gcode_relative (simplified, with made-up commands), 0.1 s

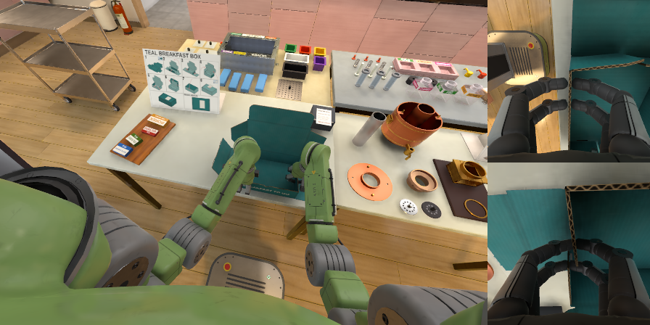R 522 -139 817, 18 0 -98, 1 100 0, 0, tips 18 2 137, 18 15 136, -18 6 134, -18 -7 135. L 437 80 828, 0 0 -100, 100 -2 0, 4, tips 18 11 130, 18 -9 130, -18 -9 130, -18 11 131. Base. Camera 98 15 1557, 52 11 -85, 21 -98 0

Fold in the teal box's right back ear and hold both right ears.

T2 G91 G1 X-0.1 Y0.1 Z11.3 A0.0 B0.0 C0.0 S25.5
T2 M100 (thumb) 0.0 4.6 0.2
T2 M100 (index) 0.0 -4.1 -0.2
T2 M100 (middle) 0.0 -3.7 -0.2
T2 M100 (ring) 0.0 4.4 -0.2
